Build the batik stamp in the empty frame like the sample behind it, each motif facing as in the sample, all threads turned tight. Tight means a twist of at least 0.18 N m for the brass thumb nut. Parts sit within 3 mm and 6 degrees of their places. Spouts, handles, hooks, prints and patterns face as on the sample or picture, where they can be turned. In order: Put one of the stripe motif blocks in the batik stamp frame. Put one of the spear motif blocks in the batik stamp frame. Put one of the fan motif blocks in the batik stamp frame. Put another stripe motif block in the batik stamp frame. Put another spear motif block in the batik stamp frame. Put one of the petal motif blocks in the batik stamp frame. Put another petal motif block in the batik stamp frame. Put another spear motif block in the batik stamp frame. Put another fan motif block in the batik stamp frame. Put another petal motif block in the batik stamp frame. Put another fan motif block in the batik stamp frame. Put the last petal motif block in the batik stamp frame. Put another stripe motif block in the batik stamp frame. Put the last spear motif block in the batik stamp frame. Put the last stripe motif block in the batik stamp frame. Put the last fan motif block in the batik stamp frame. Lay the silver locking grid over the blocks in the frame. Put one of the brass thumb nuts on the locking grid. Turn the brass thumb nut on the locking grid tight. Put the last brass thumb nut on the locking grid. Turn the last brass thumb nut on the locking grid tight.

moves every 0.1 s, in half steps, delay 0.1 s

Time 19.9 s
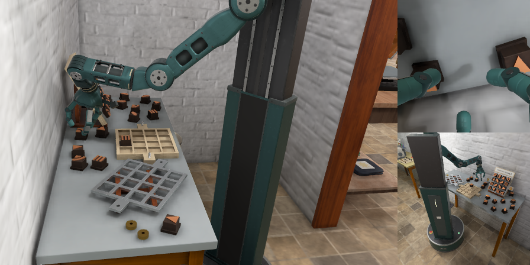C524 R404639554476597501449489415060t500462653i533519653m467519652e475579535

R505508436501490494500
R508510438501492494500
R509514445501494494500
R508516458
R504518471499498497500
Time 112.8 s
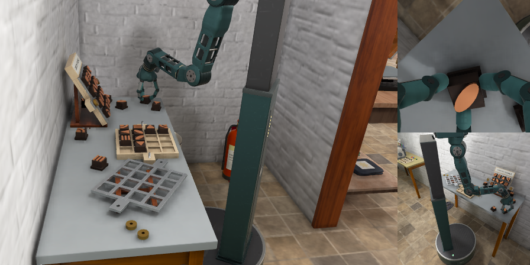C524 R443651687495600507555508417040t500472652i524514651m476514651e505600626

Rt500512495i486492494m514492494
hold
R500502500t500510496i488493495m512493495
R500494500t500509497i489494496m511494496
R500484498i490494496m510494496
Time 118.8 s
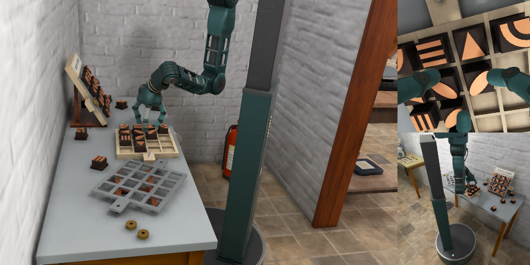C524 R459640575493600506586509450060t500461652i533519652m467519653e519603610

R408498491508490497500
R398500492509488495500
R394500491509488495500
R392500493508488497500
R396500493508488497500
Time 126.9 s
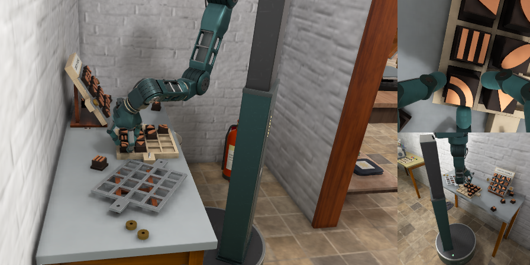C524 R447646543496597523600506494046t500468652i528516652m475515652e503596584

R488468553498508502500
R480478578496512502500
R476490600496516500500
R475496608494518499500
R474500612494518499500
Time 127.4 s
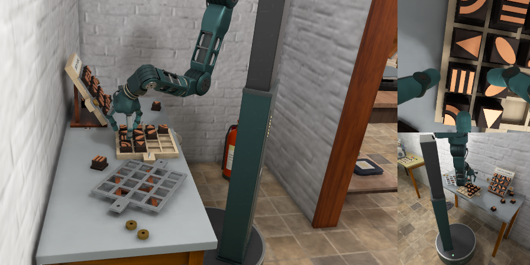C524 R443639558497598520599506486060t500461652i533519652m467519652e504599593

R474500614496518500500
R474500614496518500500
R474500612496518502500
R474500612496518502500
R472500613496518500500
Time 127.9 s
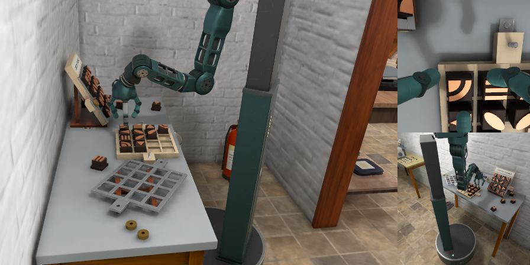C524 R437639587501599515595504470061t500461652i534519652m467519652e508602605

R472500613496518500500
R472500613496518500500
R474500612496518500500
R474500612496518498500
R474500612498518498500
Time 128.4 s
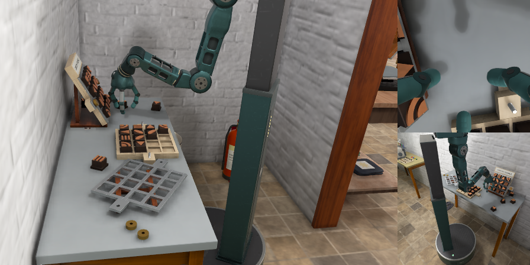C524 R430639616504599510589501455061t500461652i534519652m467519652e506602610

R472498613498518500500
R472498611498518500500
R475500608496518498500
R478502598496516498500
R481506586498514498500
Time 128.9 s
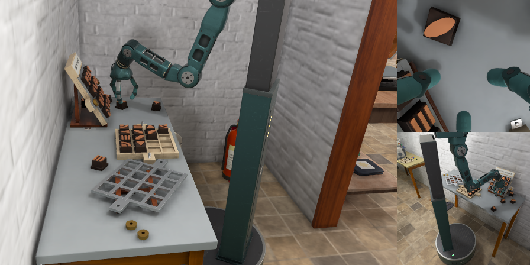C524 R423639645507600505581497441061t500461652i534519652m467519652e496599618

R486514565500510500500
R489522545500508500500
R495522526
R497516512
R500510502
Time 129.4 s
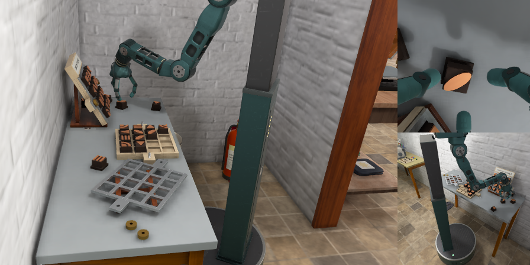C524 R420643660509600503575495434061t500461652i534519652m467519652e489596624

hold
hold
hold
R496510500t500503500i498499500m502499500
R496522502t500508500i493496500m507496500
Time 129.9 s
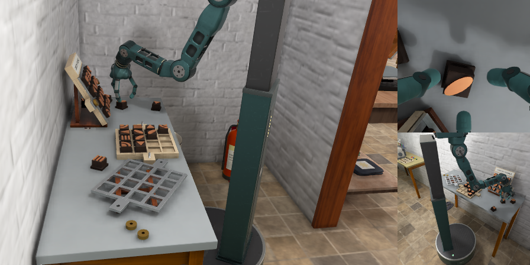C524 R420644661508600503575496434061t500461652i534519652m467519652e489596624

R496530502500498500500t500512500i490494500m510494500
R498530500t500502500i498499500m502499500
R500524500t500506498i492496497m507496498
R502516500t500503500i497498500m503499500
R500508500t500503499i496498499m503498499
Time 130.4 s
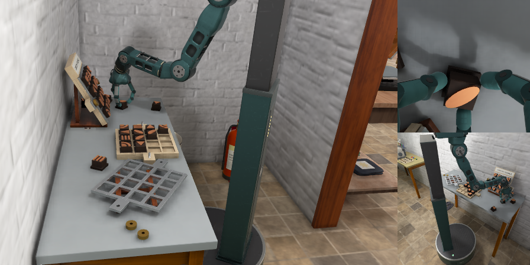C524 R419651661508600503576496435041t500471652i525515651m475515651e489596624

Rt500506499i492495498m507496498
Rt500510496i486492494m513492494
Rt500510496i486492494
Rm512493495
R502494500t500507497i488493495m511494496
R502482500t500507498i489494496m510495497
R500464498500502502500
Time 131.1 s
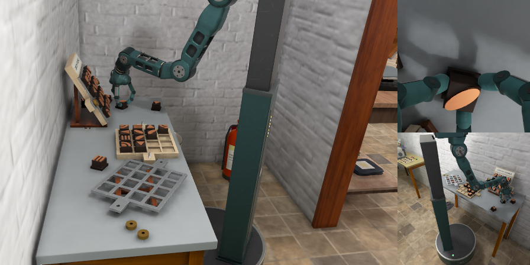C524 R419651661508600503576496435038t500473651i524514652m476514651e489596624

R498452496502504504500t500506498m509495497
R500450486503508510500
R501456476504512517500i490494496
R502466466505518523500
R503474460507522527500
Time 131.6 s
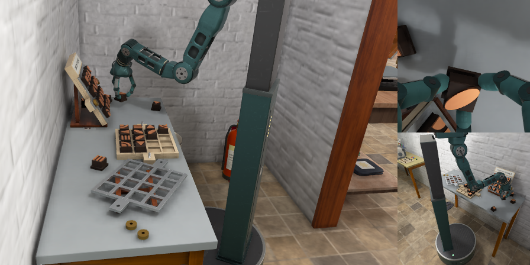C524 R419640657499600505571504430038t500473652i524514652m476514652e492597622

R503482458505522529500
R505486458505522529500
R505490458503524529500
R507492457500524530500
R507494457500522530500
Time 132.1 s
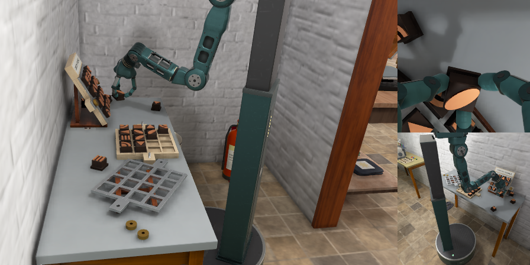C524 R419635647476596512552523418038t500473652i524514652m476514652e504601615

R509496457500522530500
R510500455498522530500
R511502455496522530500
R511500455494520532500i490495496m509496497
R512500453492520531500
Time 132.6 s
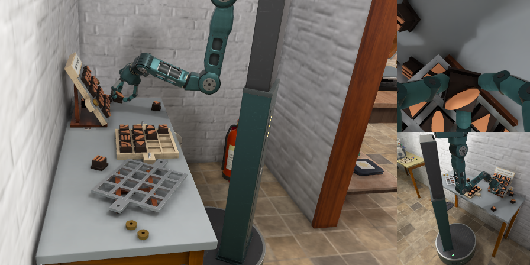C524 R422635636454587518527533410038t500473652i524514652m476514652e517603612

R514502451490522531500
R514502451490522529500i490495496m509496497
R516502450488520529500i490495496m509496497
R518502448487520527500i490495496m509496497
R520500448487518525500i490495496m509496497
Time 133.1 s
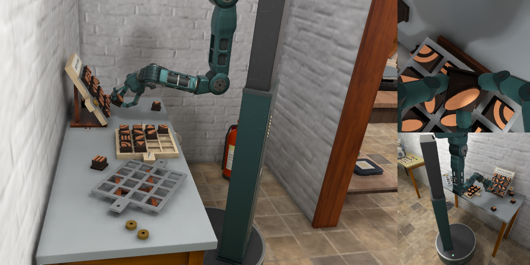C524 R425635623436573522501529404038t500473652i524514652m476514652e525603613

R520498452487516521500i490495496m509496497
R519498458488514515500i490495496m509496497
R516500466485516510500i490495496m509496497
R511500479464532512500i490495496m509497497
R503500492442552517500i490495496m509497497
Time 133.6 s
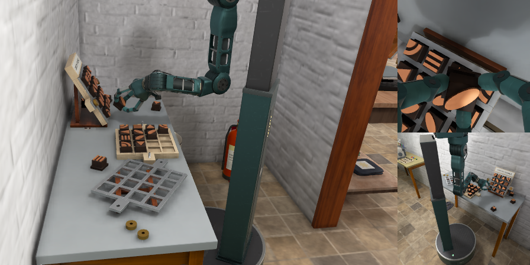C524 R430634612428566524482516403038t500473652i524514652m476514652e525603615

R500498500429564522500i490495496m509497497
R498500500429566524500i490495496m509497497
R500500500429566524500i490495496m509497497
R500500500429566524500i489495496m509497497
R500498502427566523500i489495496m510497497
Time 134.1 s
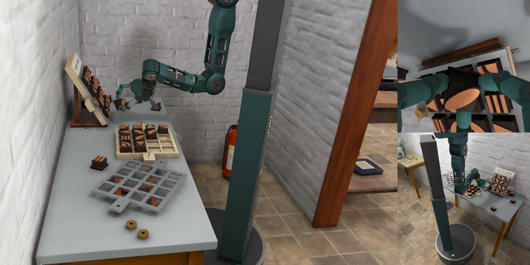C524 R430634612428566523438455436038t500473652i524514652m476514652e520603612

R500498500427566523500t500505498i489495496m510497497
R500498500427566521500i489495496m510497496
R500500500427566521500i489495496m510497496
R500500500429566524500t500506498i490495496m509497497
R502500500429566524500i489495496m509497497
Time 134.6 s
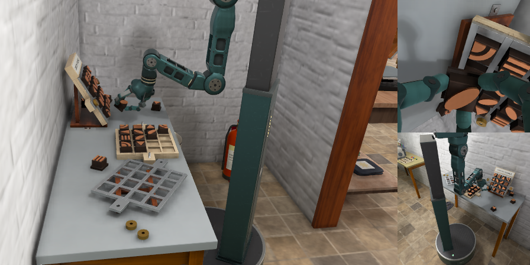C524 R430634612429566523436425518038t500473652i524514652m476514651e521603612

R502500500429566524500i489495496m509497497
R502500496431562522500i489495496m509497497
R510500481450544516500i489495496m509497497
R523498462471526509500i489495496m509497497
R537496442480518500500i489495496m509497497
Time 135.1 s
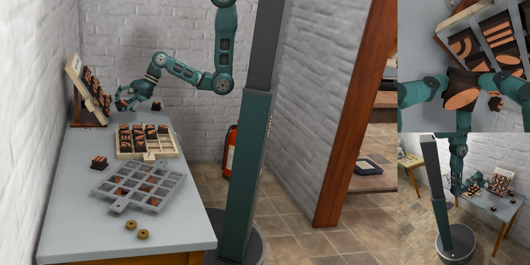C524 R431634610429566523473444579038t500473652i524514652m476514651e530602612

R547498431477518491500i489495496m509497497
R551498428476518485500i489495496m509497497
R551500430474518479500i489495496m509497497
R551500432475518475500i489495496m509497497
R550500434477518471500i489495496m509497497
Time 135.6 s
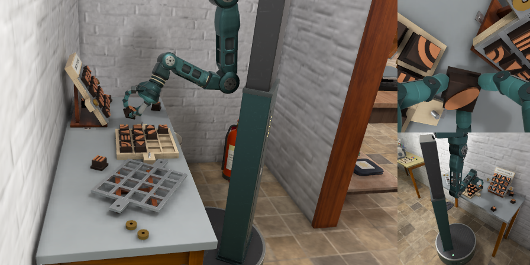C524 R443634592441578520482464592038t500473652i524514652m476514651e535602616

R548500435479518471500i489495496m510497497
R548502437482518470500i489495496m510497497
R548504439482518470500i489495496m510497497
R545504441482518468500i489495496m510497497
R543506447484518468500i489495496m510498497
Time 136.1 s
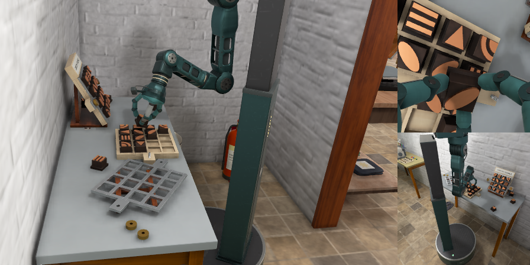C524 R457635576466593512491484598038t500473652i524514652m476514652e529602616

R540510448486516468500i489495495m510498496
R536516456489514473500i489495495m510498496
R529522463490512479500i489495496m510498496
R519532476494508485500i490496496m510498497
R509538489497504492500i489496496m510498497
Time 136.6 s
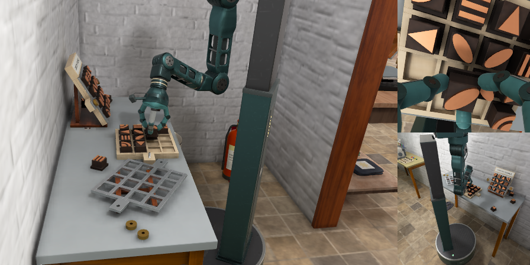C524 R466639564490599505502495600038t500473652i524514651m476514651e523603614

R504532497i489496496m510498497
R500520500i489496496m510498497
R500510500i489496496m510498497
Ri489496496m510498497
Ri489496496m510498497
